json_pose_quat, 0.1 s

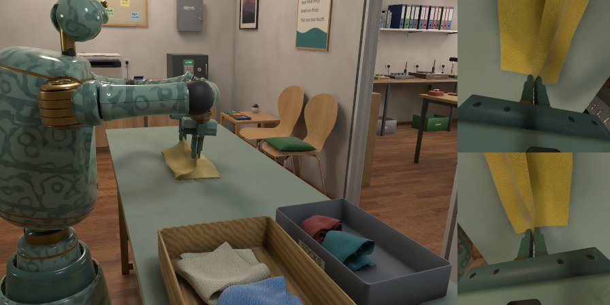R 477 11 82, -11 3 -99, 99 -3 -11, 6. L 489 259 81, -10 1 -99, -99 3 10, 4. Base. Camera 148 -1268 469, 32 91 -28, 95 -32 2
{"right": {"position": [0.477, 0.011, 0.082], "rotation": [0.049, -0.718, -0.693, 0.031], "gripper": 0.006}, "left": {"position": [0.489, 0.259, 0.081], "rotation": [0.035, 0.697, -0.715, -0.039], "gripper": 0.004}, "base": [0.000, 0.000, 0.000]}

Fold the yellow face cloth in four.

{"right": {"position": [0.490, 0.011, 0.072], "rotation": [0.051, -0.718, -0.693, 0.035], "gripper": 0.007}, "left": {"position": [0.502, 0.259, 0.070], "rotation": [0.038, 0.697, -0.715, -0.044], "gripper": 0.000}}
